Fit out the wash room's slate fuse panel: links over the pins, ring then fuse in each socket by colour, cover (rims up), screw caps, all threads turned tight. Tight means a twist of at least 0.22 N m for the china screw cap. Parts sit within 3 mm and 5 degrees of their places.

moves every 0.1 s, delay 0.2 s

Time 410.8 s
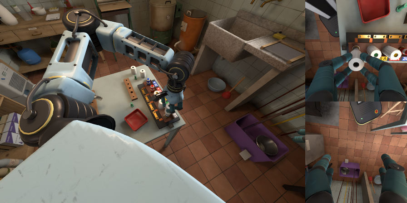C557 R615571254500600500446500584112t519434631i519566631m481566631r481434631e617538182 L521604310500600500458500591016t519516630i519484630m481484630r481516630e450535337 E535557

L499521499500500500500t499492497i501513495m501513495r501486494
L499515499i501514495m501515495r501486495
L499509499i501514495m501515495r501486495
L499505499t500495498i501509497m501510497r501491497
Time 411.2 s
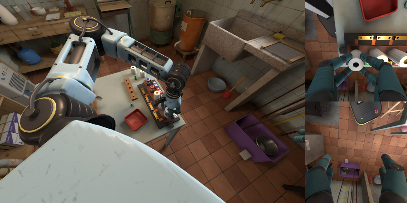C557 R615571254500600500446500584112t519434631i519566631m481566631r481434631e617538181 L521610309500600500458500591016t518516630i519484630m481484630r481515630e452539338 E535557

L499503500i501508497m501509497r501491497
Li501508497m501509497r501490496
Lt500493498i501510496m501510496r501488495
Li501511496m501512496r501487495
Lt499491497i501513495m501514494r501485494
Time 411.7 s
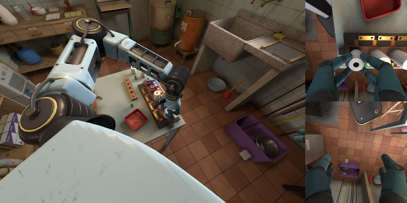C557 R615571254500600500446500584112t519434631i519566631m481566631r481434631e617538182 L521612310500600500458500591016t519516630i519484630m481484631r481516630e452539338 E535557

L499500499500501500500i501513495m501514495r501485494
L499500499500506500500i501513495m501514495r501485494
L499500499500514500500i501513495m501513495r501485494
L499500499500534500500
L499500499500553500500e501498500
L500500500500566500500
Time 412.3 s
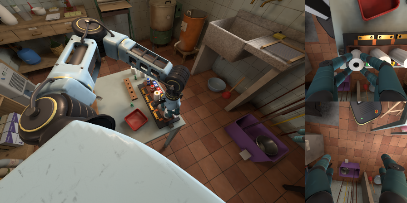C557 R615571254500600500446500584112t519434631i519566631m481566631r481434631e617538181 L521612309500600500468500595016t519516630i519484630m481484630r481516630e452540338 E535557

L500500500500570500500
L500501499500571499500e500498500
L500501499500572499500
L500500499500572499500
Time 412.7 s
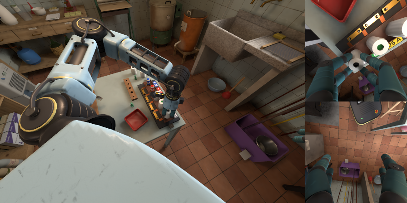C557 R615571254500600500446500584112t519434631i519566631m481566631r481434631e617538181 L521612309500600500554500584016t519516630i519484630m481484631r481516630e452539338 E535557

L500500499500572500500
L500500499500572500500
L500500499500572500500e502500500
L500500499500572499500i501513495m501514494r501486494
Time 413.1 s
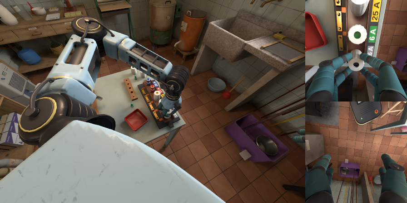C557 R615571254500600500446500584112t519434631i519566631m481566631r481434631e617538181 L521612309500600500597500524015t519516630i519484630m481484631r481516630e452539338 E535557

L500500499500572499500
L499500499500572500500e501500500
L499500499500572500500
L499500499500571500500
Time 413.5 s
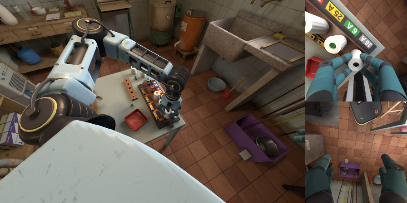C557 R615571254500600500446500584112t519434631i519566631m481566631r481434631e617538181 L521612309500600500580500440015t518516630i519484630m481484631r481515630e452540338 E535557

L499500499499571500500e500499500
L499500499499572500500
L500500499499572500500
L500500499500572500500e502499500
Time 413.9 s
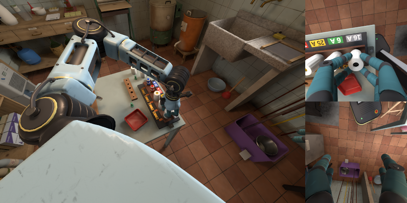C557 R615571254500600500446500584112t519434631i519566631m481566631r481434631e617538181 L521612309500600500506500400015t518516630i519484630m481484630r481515630e452539338 E535557

L499500499500572500500
L499500499500572500500
L500500499500572500500
L500500499500572500500e501498500
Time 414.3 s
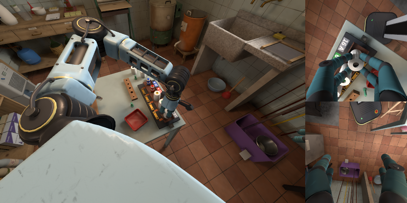C557 R615571254500600500446500584112t519434631i519566631m481566631r481434631e617538181 L521612309500600500420500440015t518516630i519484630m481484630r481515630e452539338 E535557

L499500499500568500500
L499500499500547500500
L500500499500524500500
hold
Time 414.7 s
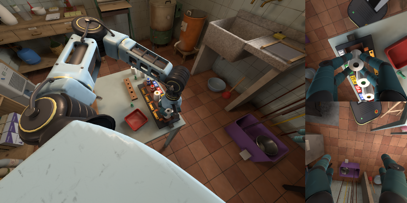C557 R615570254500600500446500584112t519434631i519566631m481566631r481434631e617538181 L521612309500600500400500509015t518516630i519484630m481484630r481516630e452539338 E535557

hold
hold
L499500499500495501500t500494498i501510496m501510496r501489496
L499500499500487500500t500498499i500503499m500504499r500496499
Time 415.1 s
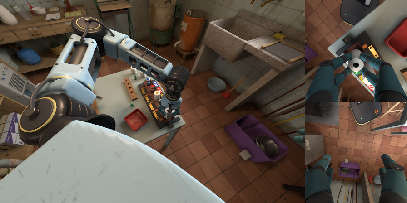C557 R615570254500600500446500584112t519434631i519566631m481566631r481434631e617538181 L521612309500600500402500521015t518516630i519484630m481484630r481516630e452539338 E535557

L500500499500468500500t500501500i500499500m500499500r500501500
L500500499500449500500t500503500i500497500m500497500r500503500
L499500500500437500500t500504500i500495500m500496500r500504500e501500500
L499500500500432500500i500496500
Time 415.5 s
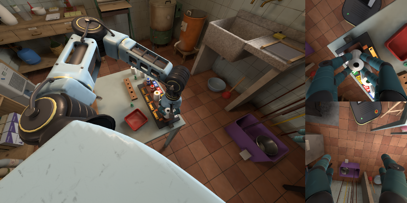C557 R615570254500600500446500584112t519434631i519566631m481566631r481434631e617538181 L521612309500600500401500489019t519518630i519483630m481482631r481518631e452539338 E535557

L499500500500431500500
L499500499500431500500e500500500
L499500500501431500500t500501500i500499500m500498500r500502500
L499500500501431500500
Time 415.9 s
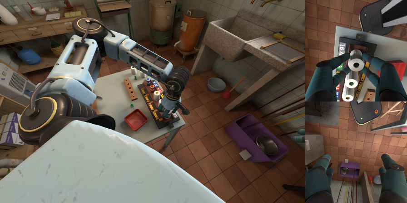C557 R615571254500600500446500584112t519434631i519566631m481566631r481434631e617538181 L521612310499600499433499426026t519521630i519479630m481479631r481521631e452540338 E535557

L499499500501430500500t500501501i500499501m500498500e500499500
L499499499500430500500t500501501i500498501r500501500
L498499499500431500500t500501501
L499500499500431500500t500501500r500501500e500499500
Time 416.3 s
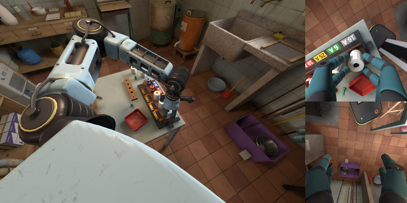C557 R615571254500600500446500584112t519434631i519566631m481566631r481434631e617538181 L521612310500600500522500402028t519522631i519478631m481477631r481522631e452539338 E535557

L499500500501431500500m500499500
L499500500501431500500
L499500499501431500500
L499500499500431500500e500500500
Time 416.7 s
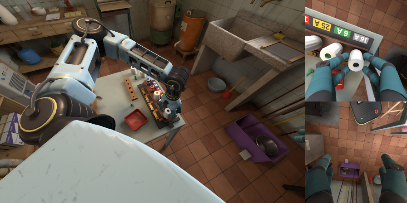C557 R615571254500600500446500584112t519434631i519566631m481566631r481434631e617538181 L521612310500600500587500451030t519523631i519477631m481477631r481523631e452539338 E535557

L499500499500431500500
L499499500500431500500
L499499500501431500500
L499499500501430500500e501498500
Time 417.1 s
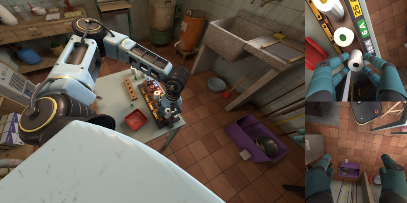C557 R615571254500600500446500584112t519434631i519566631m481566631r481434631e617538181 L521612309500600500597500523030t519523631i519477631m481476631r481523631e452539338 E535557

L499500499500430500500
L499500499500431500500
L499500499500431500500
L499500500500435500500e501499500
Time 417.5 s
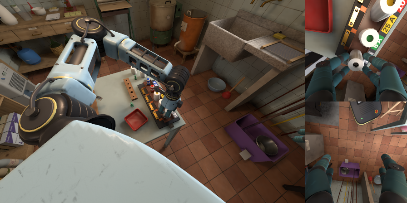C557 R615571254500600500446500584112t519434631i519566631m481566631r481434631e617538181 L521612309500600500547500588030t519523631i519477631m481476631r481523631e452539338 E535557

L499500500500454500500
hold
L499499499500492500500
hold
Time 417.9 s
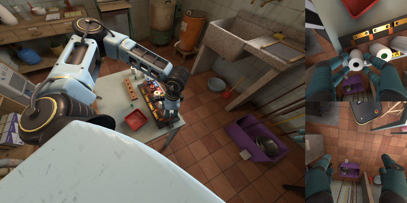C557 R615571254500600500446500584112t519434631i519566631m481566631r481434631e617538181 L521612310500600500480500598030t519523631i519477631m481476631r481523631e452539338 E535557

hold
hold
L499500500t500495500i500505500m500505500r500495500
L499500500500502500500m500510500r500491500
L499500500500512500500t500495500i500505500m500504500r500496500
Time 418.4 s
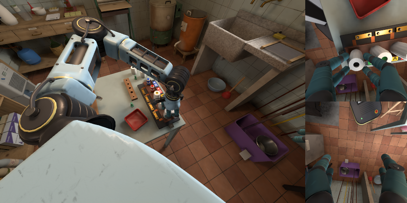C557 R615571254500600500446500584112t519434631i519566631m481566631r481434631e617538181 L521612309500600500477500597030t519523631i519477631m481476631r481523631e452539338 E535557

L498500500500525500500t500495500i500505500m500504500r500496500
L498500499500542500500t500499500i500501500m500501500r500499500
L499500499500556500500t500497499i500507498m500508498r500492498
L499500499500564500500t500493497i500513495m500514495r500486495
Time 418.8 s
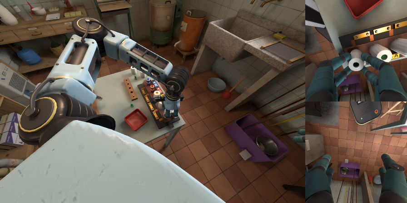C557 R615571254500600500446500584112t519434631i519566631m481566631r481434631e617538181 L521612310500600500495500600020t519517631i519481631m481483631r481518631e452539338 E535557

L499500500500567500500t500491496i500516493m500516493r500483493e500498500
L498499500500568500500i500515494m500515494
L499499500500568500500r500485494
L499499500500568500500
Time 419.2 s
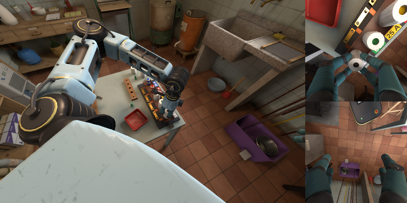C557 R615571254500600500446500584112t519434631i519566631m481566631r481434631e617538181 L521612309500600500566500575016t519516630i519483630m481485630r481516630e452539338 E535557

L499499500499568499500e499497500
L499499500499568499500
L499499500500568500500
L499499500500568500500
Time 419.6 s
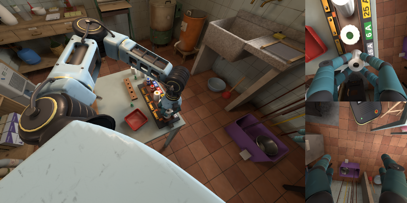C557 R615571254500600500446500584112t519434631i519566631m481566631r481434631e617538181 L521613309500600499600500502016t519516630i519484630m481485630r481516630e452539338 E535557

L499499500500569500500
L499499500500569499500
L499499500500568499500e501498499
L499499500500568500500
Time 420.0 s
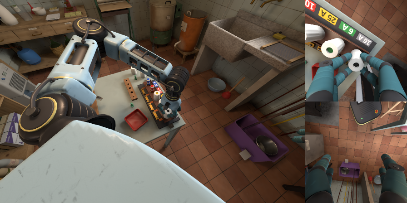C557 R615571254500600500446500584112t519434631i519566631m481566631r481434631e617539181 L520613309499600500569500427016t519516630i519484630m481485630r481516630e452540338 E535557

L500499500500568500500
L500499500499568500500
L500499500499568500500e501498500
L500499500500568500500
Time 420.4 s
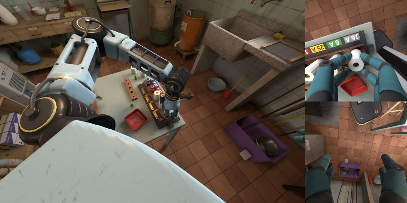C557 R615570254500600500446500584112t519434631i519566631m481566631r481434631e617538182 L520613310500600500493500400016t519516630i519484630m481485630r481516630e452539338 E535557

L500499499500568500500
L499499499500568500500
L499499499499569500500
L499499499499569500500e500499500
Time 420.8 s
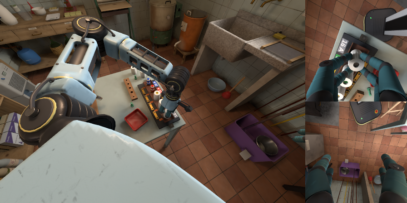C557 R615570254500600500446500584112t519434631i519566631m481566631r481434631e617538182 L521613310499600500422500438016t519516630i519484630m481485630r481516631e452539338 E535557

L499499499500565500500
L499499499500545500500
L499499499500523500500
Lt499494499i501511496m501511496r501487495
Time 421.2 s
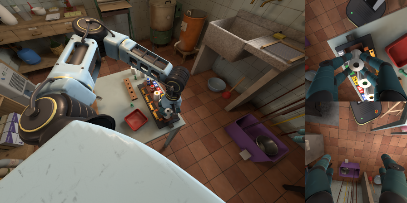C557 R615571254500600500446500584112t519434631i519566631m481566631r481434631e617538181 L521613310500600500401500513016t519516630i519484630m481485630r481516631e452539338 E535557

Lt499496499i501509497m501509497r501489496
Li501509497m501509497r501489496
Li501509497r501489496
Li501509497r501489496
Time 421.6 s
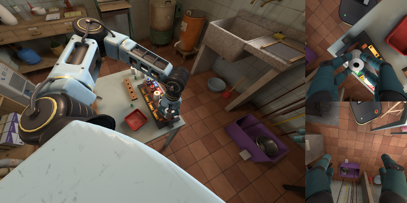C557 R615571254500600500446500584112t519434631i519566631m481566631r481434631e617538181 L521613309500600500403500525017t519517630i519483631m481485631r481516631e452539338 E535557

hold
L499498499
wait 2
L498499499500495500500t500498499i500505498m500505498r500494498
L498499499500487500500t500499500i500501500m500501500r500499500
L499499499500468500500t500502500i500498500m500498500r500502500
L499499499500450500500t500504500i500496500m500496500r500504500e500498500
L499499499500437500500t500505500i500495500m500496500r500505500
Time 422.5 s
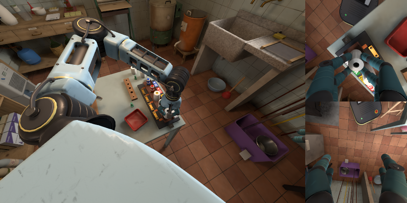C557 R615571254500600500446500584112t519434631i519566631m481566631r481434631e616538181 L520613309500600500401500515019t519518631i519483631m481483631r481517631e452539338 E535557

L498499500500432500500
L498499500500430500500t500501500
L499500500501430500500m500498500r500502500e501499500
L499500499501430500500t500501500i500499500m500497500
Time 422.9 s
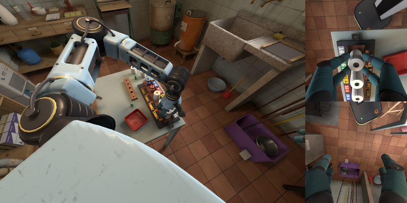C557 R615571254500600500446500584112t519434631i519566631m481566631r481434631e617538182 L520612310499600500417499444028t519523631i519478631m481479631r481521631e452539338 E535557

L499500499501430500500
L499499499500430499500r500501500
L499499500500430499500e498499500
L499500500500431500500
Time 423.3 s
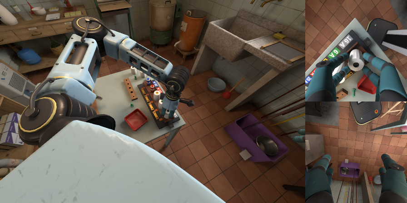C557 R615571254500600500446500584112t519434631i519566631m481566631r481434631e617538182 L520612309499600500488500401030t519523631i519477631m481477631r481523631e452539338 E535557

L499500500500431500500
L499500499500430500500
L499499499501430500500
L498500499501430500500e501499500
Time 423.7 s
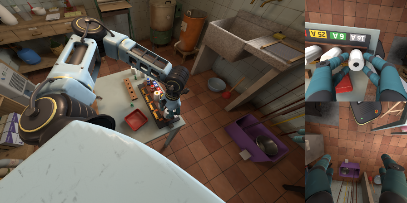C557 R615571254500600500446500584112t519434631i519566631m481566631r481434631e617538181 L521613310500600499574499433030t519523631i519477631m481476631r481523631e451540338 E535557

L499500500500431500500
L499500500500430500500
L499499500500430500500e500498500
L499499499500430500500
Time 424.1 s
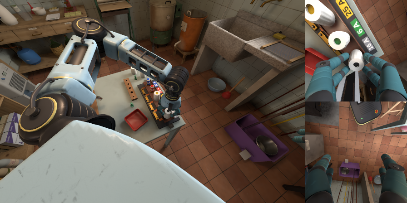C557 R615571254500600500446500584112t519434631i519566631m481566631r481434631e617538181 L520613310500600500599500511030t519523631i519477631m481476631r481523631e451540338 E535557

L499500499500431500500
L499500499500431500500
L499500500500430500500e501500500
L499499500500430500500
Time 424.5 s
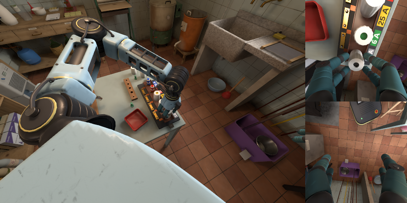C557 R615571254500600500446500584112t519434631i519566631m481566631r481434631e617538181 L520613309500600500565500576030t519523631i519477631m481476631r481523631e451540338 E535557

L499499499500434500500
L499500499500454500500
L499500499500476500500
hold
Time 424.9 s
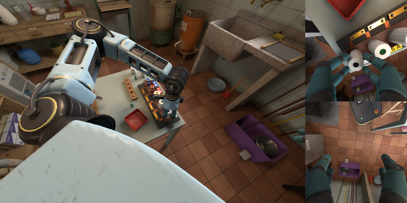C557 R615571254500600500446500584112t519434631i519566631m481566631r481434631e617538181 L520612309500600500484500599030t519523631i519477631m481476631r481523631e452540338 E535557

hold
hold
Lt500495500i500505500m500505500r500495500
L499500500500502500500t500491500
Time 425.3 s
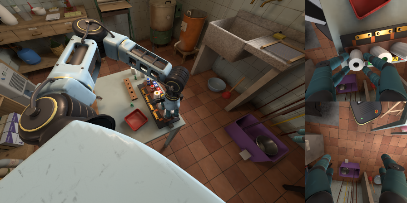C557 R615571254500600500446500584112t519434631i519566631m481566631r481434631e617538181 L521613309500600500477500597030t519523631i519477631m481476631r481523631e452540338 E535557

L499500500500512500500t500496500i500505500m500505500r500495500
L499500500500525500500t500501500i500505500m500505500r500495500
L499500499500542500500t499500500i500501500m500501500r500497500e501498500
L498500499500556500500t500495499i500506498m500506498r500494498
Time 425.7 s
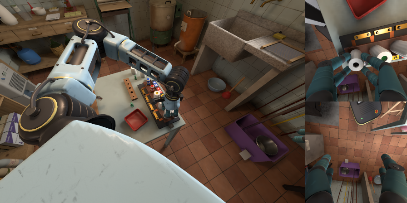C557 R615571254500600500446500584112t519434631i519566631m481566631r481434631e617538181 L521613310500600500489500599021t519519631i519481631m481482631r481519631e452540338 E535557

L498499500500564500500t500491498i500511496m500511496r500489496
L498499500500567500500t500489496i500516493m500515493r500484493
L498499500500568500500m500515494e502498499
L498499500500568500500i500515494
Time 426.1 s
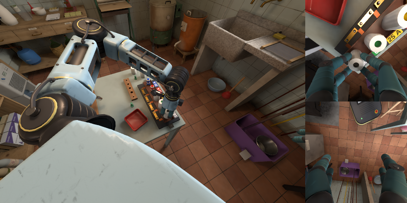C557 R615571254500600500446500584112t519434631i519566631m481566631r481434631e616538181 L520613309500600500558500582016t519516631i519483631m481484630r481516631e451540338 E535557

L498499500500568500500
L499499500500568500500
L499499500500568500500e499498501
L499499500500568500500
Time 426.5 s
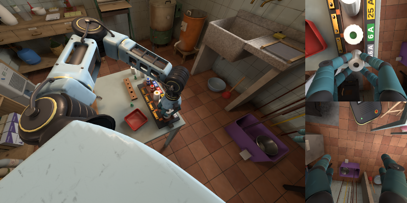C557 R614570254500600500446500584112t519434631i519566631m481566631r481434631e616538181 L520613309500600500599500513016t519516630i519484630m481485630r481516630e452539338 E535557

L499499500500568500500
L499499500499569500500
L499499500499569500500e500499500
L499499500499568499500
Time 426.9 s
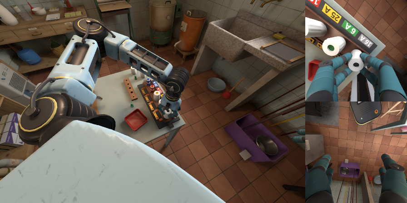C557 R615571254500600500446500584112t519434631i519566631m481566631r481434631e617538181 L520613309499600500569500427016t519515630i519484630m481484630r481516630e452540338 E535557

L499499500500568499500
L499499500500568499500
L499499500500568500500e500497500
L499499500500568500500
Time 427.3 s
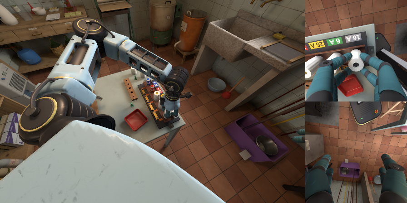C557 R615571254500600500446500584112t519434631i519566631m481566631r481434631e617539181 L521613310500600500503500400016t519516630i519484630m481485630r481516630e452540338 E535557

L499499500500568500500
L499499500500568500500
L499499500500568500500
L499499500500568500500e501499500
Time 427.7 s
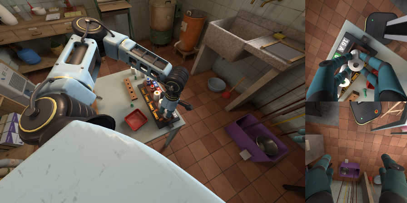C557 R615571254500600500446500584112t519434631i519566631m481566631r481434631e617538182 L520613310500600500428500430016t519516630i519484630m481485630r481516630e452539338 E535557

L499499499500569500500
L499499499500565500500
L499499499500545500500
L499498499500523500500
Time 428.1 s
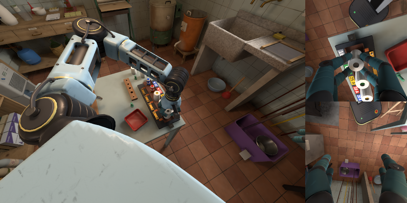C557 R615571254500600500446500584112t519434631i519566631m481566631r481434631e617539181 L520613310500600500400500505016t519516630i519484630m481485630r481516630e452540338 E535557

Lt499493498i500512496m500511496r500488496
Lt499495498i500509497m500509497r500491497
hold
hold
